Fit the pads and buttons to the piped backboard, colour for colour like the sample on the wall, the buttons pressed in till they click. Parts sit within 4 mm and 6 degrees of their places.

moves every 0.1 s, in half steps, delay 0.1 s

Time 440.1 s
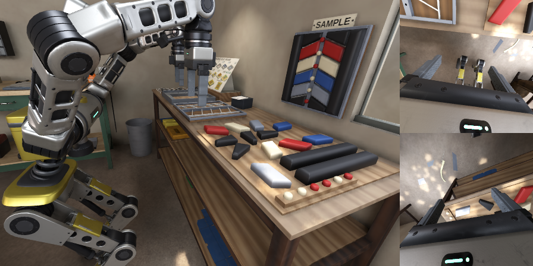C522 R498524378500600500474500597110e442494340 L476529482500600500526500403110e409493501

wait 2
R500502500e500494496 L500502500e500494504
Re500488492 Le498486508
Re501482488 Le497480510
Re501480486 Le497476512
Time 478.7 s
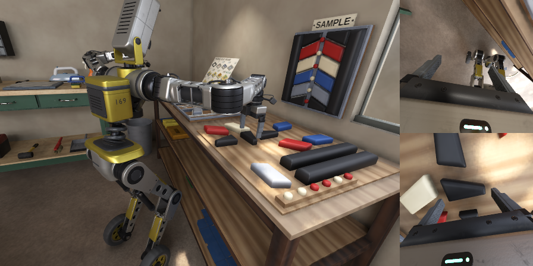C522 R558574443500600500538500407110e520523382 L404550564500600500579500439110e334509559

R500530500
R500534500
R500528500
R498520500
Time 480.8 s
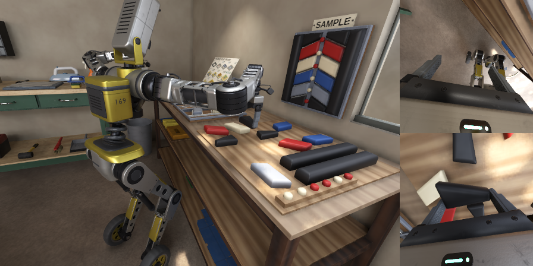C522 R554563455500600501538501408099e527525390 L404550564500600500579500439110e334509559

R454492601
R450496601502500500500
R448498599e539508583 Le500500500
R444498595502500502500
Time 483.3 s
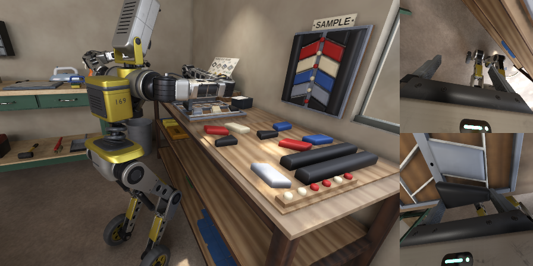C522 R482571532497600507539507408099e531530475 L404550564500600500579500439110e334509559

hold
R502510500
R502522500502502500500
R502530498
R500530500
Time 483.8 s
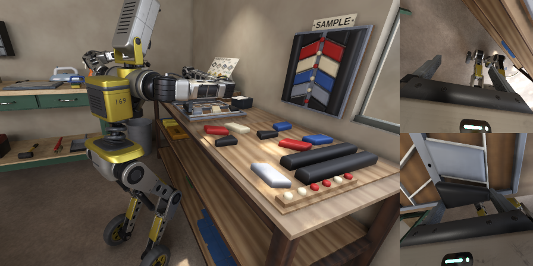C522 R483575532497600507538508408099e531532475 L405550564500600500579500439110e334509559

R500524500
R500516500
R500508500
R500504500
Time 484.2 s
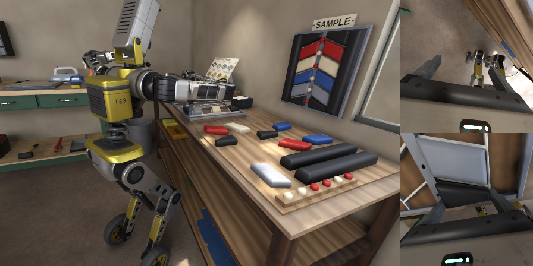C522 R483579532497600507538508408099e531534474 L404550564500600500579500439110e334509559

hold
hold
R500502500500500500511
R500500500
hold
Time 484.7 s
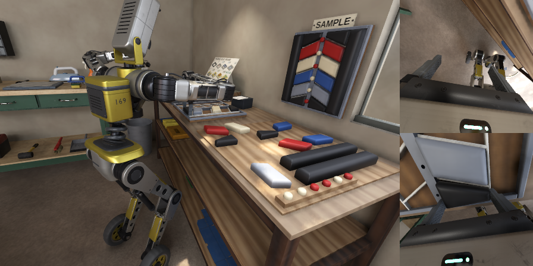C522 R483579532497600507538507408110e531534474 L404550564500600500579500439110e334509559

hold
R500498500
R500496500
R502484500
R502464498
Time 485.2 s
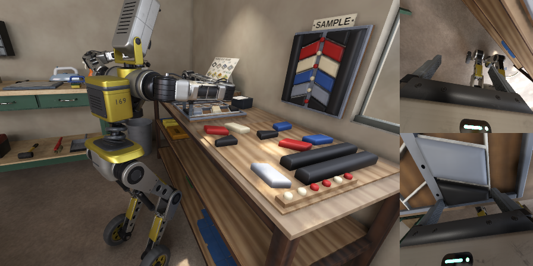C522 R483578532497600507538508408110e531534474 L405550564500600500579500439110e334509559

R513456481500502500500
R531460452498504500500
R548472427498506500500
R555488413498506500500
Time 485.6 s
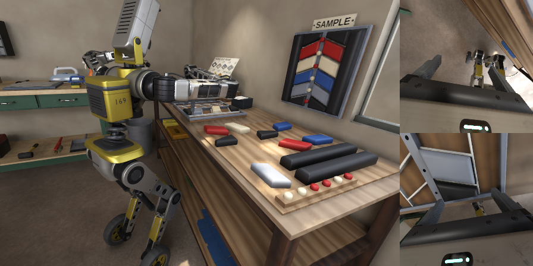C522 R489569523498600507535507407110e536530466 L404550564500600500579500439110e334509559

R556500407498506500500
R556502405498506500500
R556502403498508500500
R556502403496508500500
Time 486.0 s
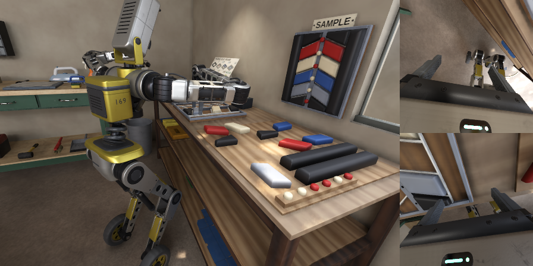C522 R501569503498600507530507405110e542531441 L404550564500600500579500439110e334509559

R554502403496506500500
R554502403498506500500
R552502403498508500500
R552502403498508500500
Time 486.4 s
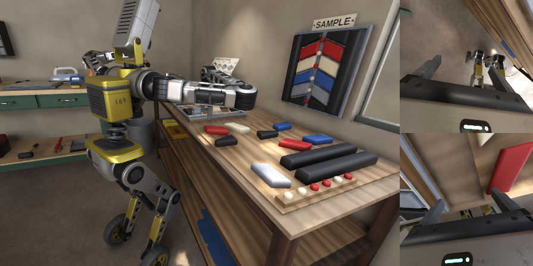C522 R514569479498600506524506403110e539529413 L405550564500600500579500439110e334509559

R550502403496506500500
R548500401496506498500
R548500401498508500500
R548500401498508500500e416486403
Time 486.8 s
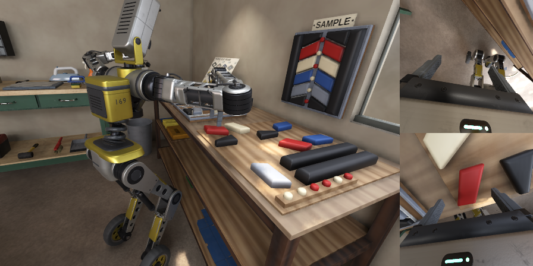C522 R523570460499600504520505402110e524524386 L404550564500600500579500439110e334509559

R546502401498508500500e413492419
R546502401498508500500
R544500398498508500500
R544500398498506498500
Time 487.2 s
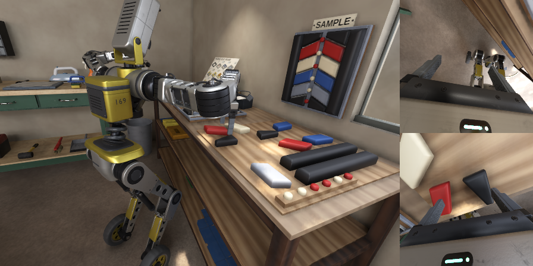C522 R533570438499600504514504401110e505522370 L404550564500600500579500439110e334509559

R542500398496506498500
R542502398496508500500e441500474
R540502398498508500500e449504481
R540500398498506500500e457498485
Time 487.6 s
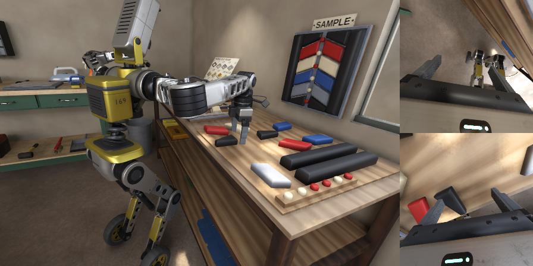C522 R542570416499600503509503400110e491521364 L405550564500600500579500439110e334509559

R538500398498506500500e467498490
R538502398496508500500e474500492
R536500396496508498500e480502495
R536500396498506498500
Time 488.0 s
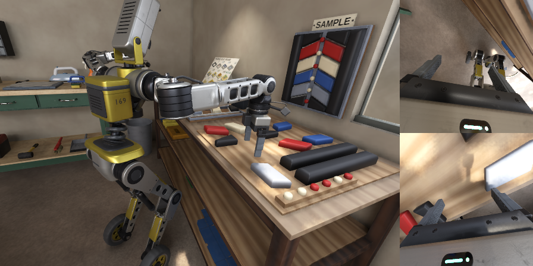C522 R551570391500600501503501400110e485521363 L404550564500600500579500439110e334509559

R532502404498506500500
R529506416498506500500
R522512437498504500500
R512520465498502500500
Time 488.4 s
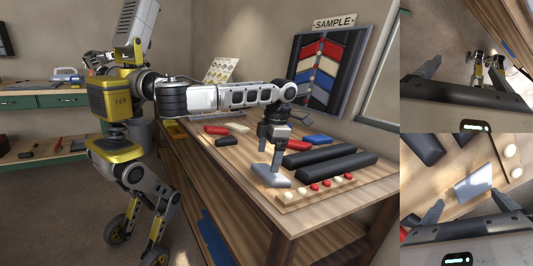C522 R556572375499600501500501400110e486521363 L404550564500600500579500439110e334509559

R505518486
R502510496
hold
hold
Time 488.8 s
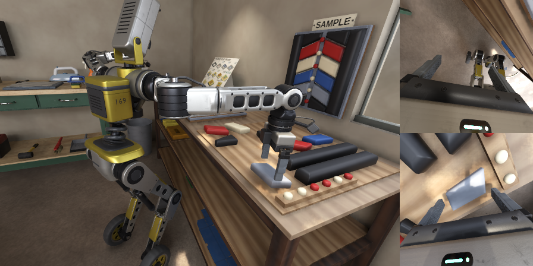C522 R557574373499600500500500400110e486521363 L404550564500600500579500439110e334509559

hold
R502514500500502498500
R504526500e502512500
R504530500e504514500
R502528502e504510500
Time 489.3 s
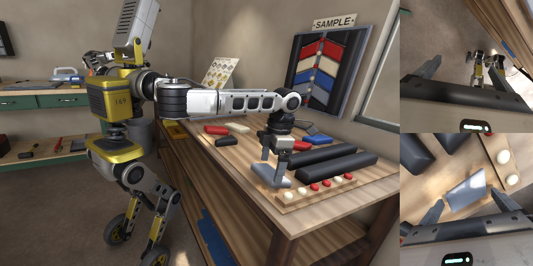C522 R557578373500600500499500400110e486523363 L404550564500600500579500439110e334510559

R502520502e502504500
R500512500e502502500
Re500500500
hold
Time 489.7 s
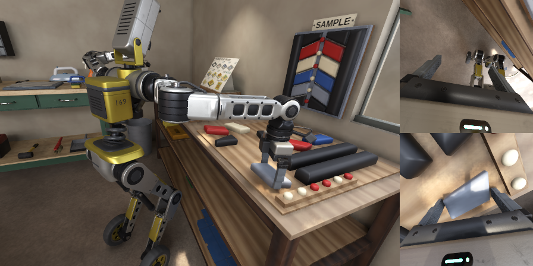C522 R558582374500600500499500400110e486524363 L405550564500600500579500439110e334509559

hold
hold
R500500500500500500460
R500500500500500500460
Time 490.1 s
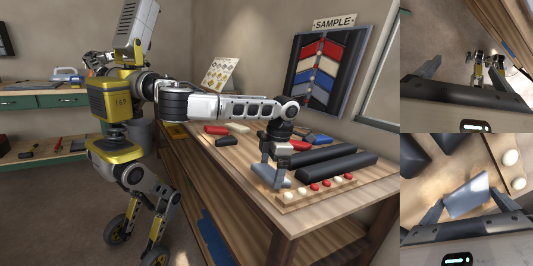C522 R558582373500600500499500400108e486524363 L404550564500600500579500439110e334510559

R500500500500500500460
R500500500500500500490
R500496500500500500490
R500478500500500500490
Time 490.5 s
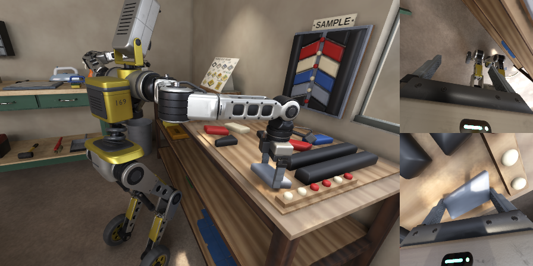C522 R558581373500600500499500400099e486523363 L405550564500600500579500439110e334510559

R500456504
R497442524498498500500e500492500
R493440550498496500500e508488502
R491458580500496500500e514488505
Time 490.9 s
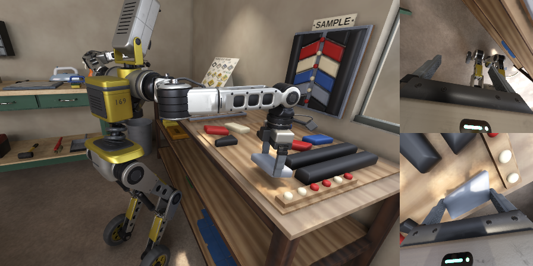C522 R557570379501600499500499400099e486521363 L405550564500600500579500439110e334509559

R486482599500494500500e518498505
R484494607500494500500e526500508
R482498607500494502500e533500510
R481500609500494502500e543500515
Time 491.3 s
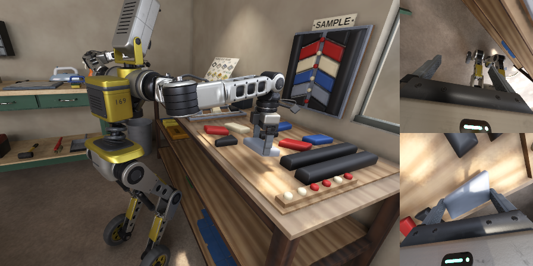C522 R553568401501600499504499400099e492520365 L404550564500600500579500439110e334509559

R479500609500494500500e549504519
R478500607500494500500
R478498607500494500500
R476500607500494500500
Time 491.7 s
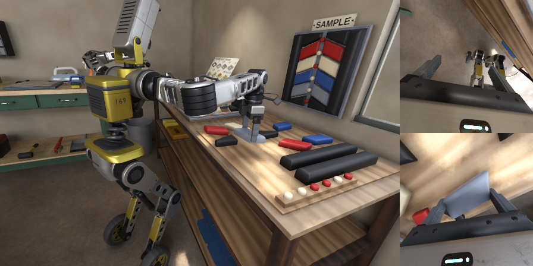C522 R549567425501600498509498400099e504521370 L404550564500600500579500439110e334509559

R474500607500494500500
R472500604500494500500
R470500604500494502500
R470500604500494502500
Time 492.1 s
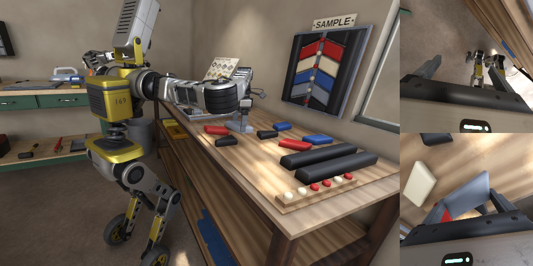C522 R542567450500600497514497401099e520523381 L404550564500600500579500439110e334509559

R468500604500494500500
R466500604500494500500
R466500604500494500500
R464498604498494500500e556516610
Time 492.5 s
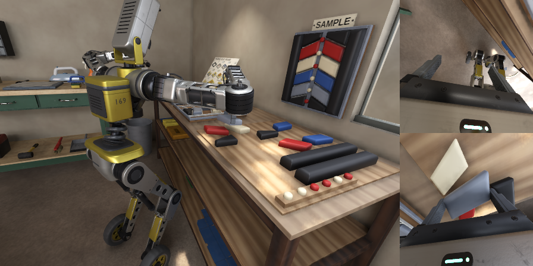C522 R535568470501600496518496402099e535528402 L405550564500600500579500439110e334509559

R462498602498494500500e543510613
R462498602500492498500e531512612
R460500602500492500500e521510611
R456500602500494500500e511492611
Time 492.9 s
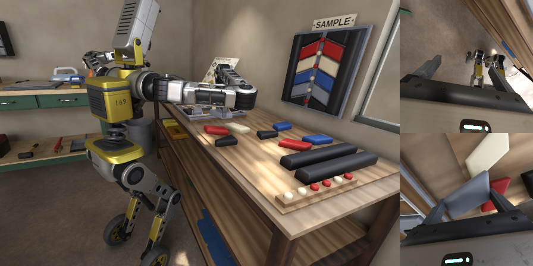C522 R527567492501600495523495403099e542530427 L405549564500600500579500439110e334509559

R456500600500494500500e504472606
R456500600500494500500e494474604 Le500502500
R454500599500494500500e484474605
R452500597500494500500e476470601
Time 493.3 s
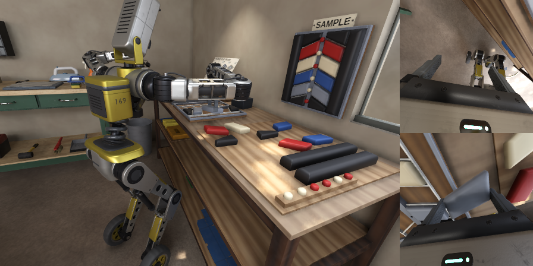C522 R517567514501600494527494404099e541525451 L405550564500600500579500439110e334509559

R452498597502494500500
R450498597502494500500
R448500597500494500500
R448500595500494498500
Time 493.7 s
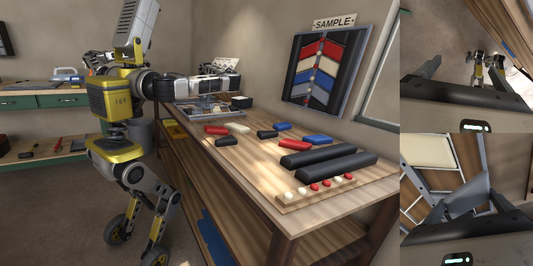C522 R506567535502600493531493405099e532522473 L405550564500600500579500439110e334509559

R446500595500494498500
R444500595500494500500
R444500593500494500500
R449502585502494500500
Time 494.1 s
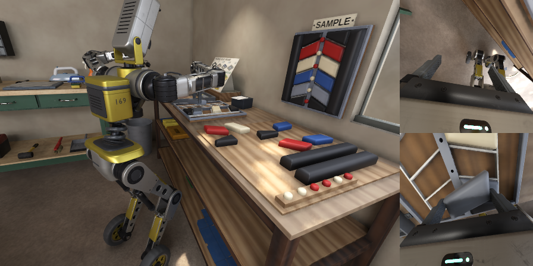C522 R493567558503600492536492407099e515520492 L404550564500600500579500439110e334509559

R457506574502494500500
R471514550
R484520529
R495518512
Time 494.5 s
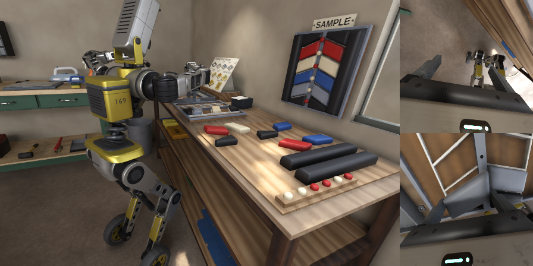C522 R487570567503600493537492408099e502521501 L404550564500600500579500439110e334509559

R500510504
R500504500500498500500
hold
hold
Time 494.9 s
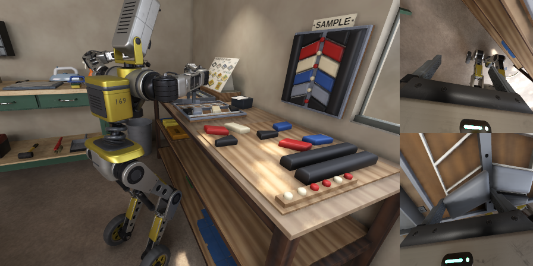C522 R487571568503600493538492408099e501522502 L404550564500600500579500439110e334509559

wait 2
R500512500
R500522500
R500530500
R500528500
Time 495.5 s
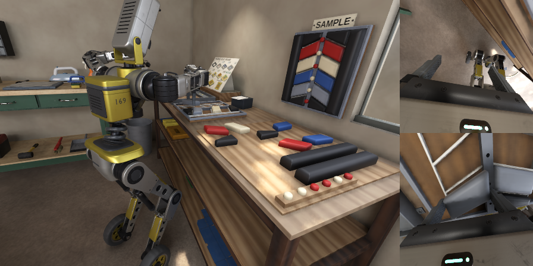C522 R487574568503600493538492408099e502524502 L405550564500600500579500439110e334509559

R500524500
R502518500
R502510500
R500504500502500498500
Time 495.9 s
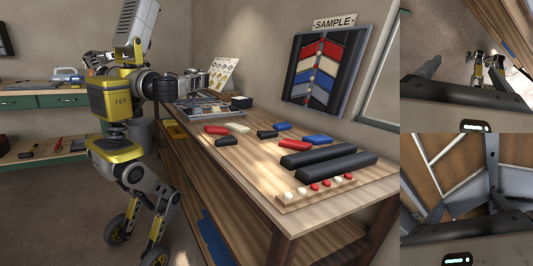C522 R487579568503600493538492408099e502526501 L404550564500600500579500439110e334509559

hold
hold
R502502500500500500511
hold
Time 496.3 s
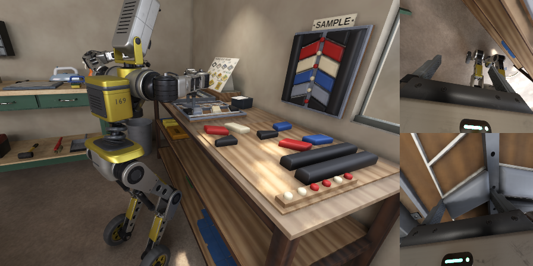C522 R487579568504600493538493408101e502526501 L404550564500600500579500439110e334509559

hold
R500500500
hold
R500498500
R500494500
R500476498
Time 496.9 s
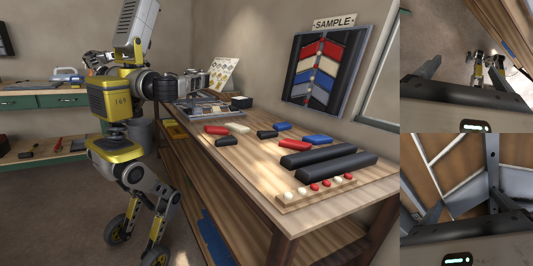C522 R487579568504600493538493408110e502526501 L404550564500600500579500439110e334509559

R502458492500498500500
R518456467500490500500
R532464440500480502500
R543480418500472502500
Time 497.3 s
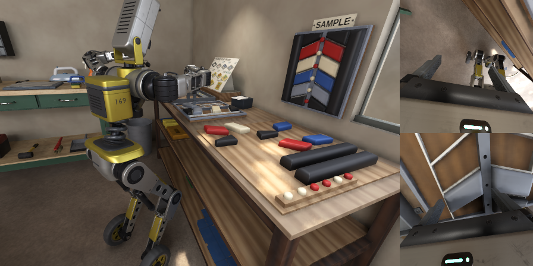C522 R490570561504600494545493411110e511522496 L404550564500600500579500439110e334509559

R546494409500470500500
R544500404500468502500
R544502402500468502500
R542502402500468502500
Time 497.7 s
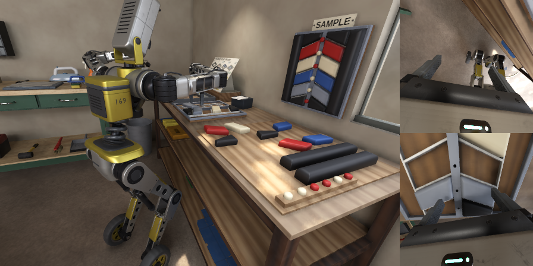C522 R499569543505600496562494422110e529522478 L404550564500600500579500439110e334509559

R540502402500468502500
R540502400498468502500
R538502400498468502500
R536502400500468502500
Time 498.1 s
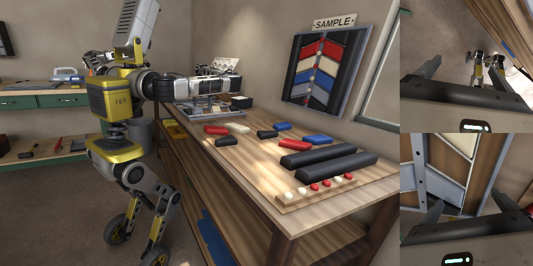C522 R509569520504600498581495441110e539524457 L405550564500600500579500439110e334509559

R536502400500468502500
R534502400498468502500
R532502400498468502500
R530502400500468502500
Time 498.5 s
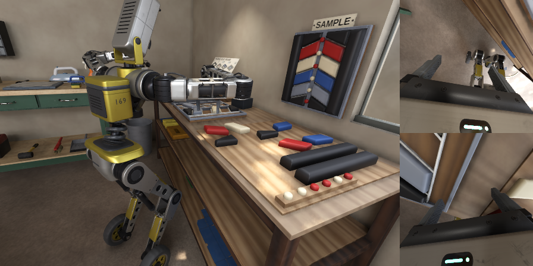C522 R515570501504600499591496459110e543525433 L405550564500600500579500439110e334509559

R530502398500468502500
R530500398500468502500
R528502400498468502500
R524502399498468502500
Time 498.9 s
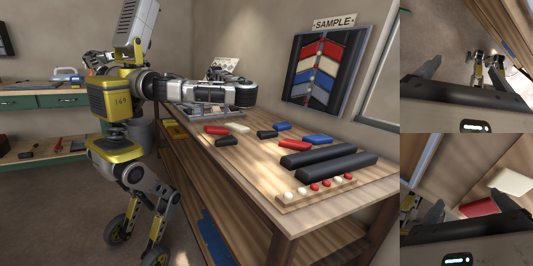C522 R522570479503600501598498482110e537526406 L405550564500600500579500439110e334509559

R524500397498468502500
R522500397498468502500
R520502397500468502500e418504399
R520502397500470500500
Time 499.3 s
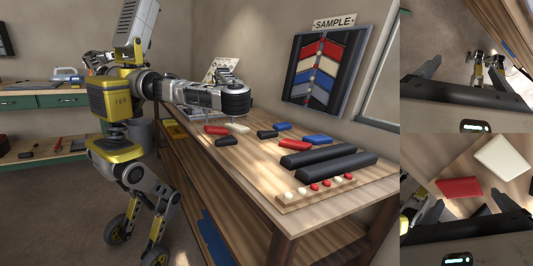C522 R527570454501600501600499509110e521526382 L404550564500600500579500439110e334509559

R518502399498470500500
R516504409498472502500
R513508423498476502500
R507514450498484500500e452506473
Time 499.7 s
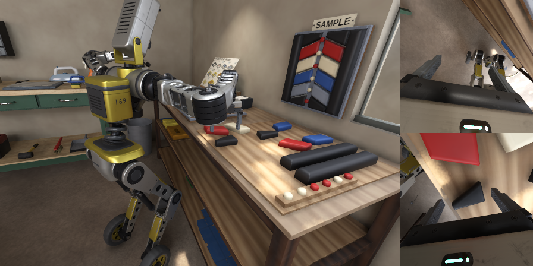C522 R530571436500600501596500527110e501527368 L404550564500600500579500439110e334509559

R503520476498492500500e477508489 Le500504502
R502514492
R502506498500500500500
hold
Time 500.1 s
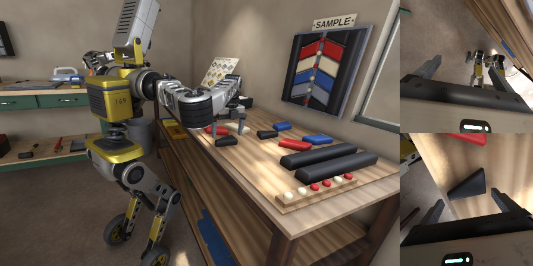C522 R531574431500600500594500533110e498528367 L405550564500600500579500439110e334510559

hold
hold
R498514502
R498526502500498500500
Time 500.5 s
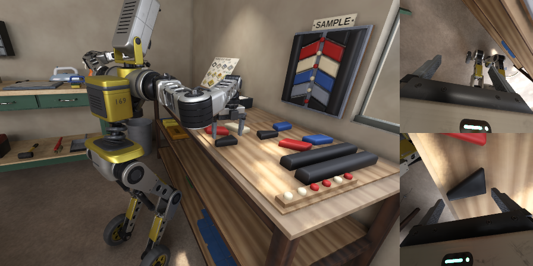C522 R531576431500600500595500533110e498528367 L404550564500600500579500439110e334510559

R498530502
R498528500
R500520500
R500512500
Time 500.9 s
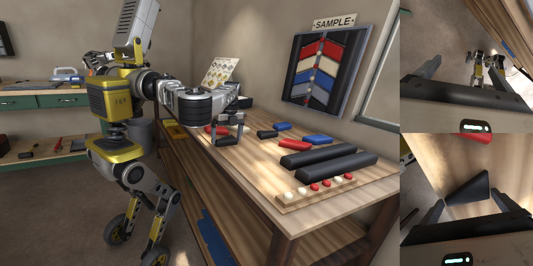C522 R531581431500600500594500533110e498527367 L404550564500600500579500439110e334510559

hold
hold
hold
R500500500500500500460
R500500500500500500460
